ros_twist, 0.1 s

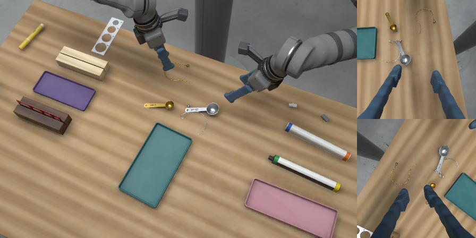R 445 -35 158, -1 21 -98, 80 59 13, 34. L 460 193 127, -4 -45 -89, -93 34 -13, 66. Camera 1012 223 1110, -38 -16 -91, -31 95 -4

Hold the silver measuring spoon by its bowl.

right_twist: {linear: {x: 0.036, y: 0.049, z: -0.052}, angular: {x: 0.09, y: 0.07, z: -0.72}}
right_gripper: {position: 0.034}
left_twist: {linear: {x: 0.028, y: -0.048, z: -0.067}, angular: {x: -0.27, y: 0.17, z: 0.62}}
left_gripper: {position: 0.066}
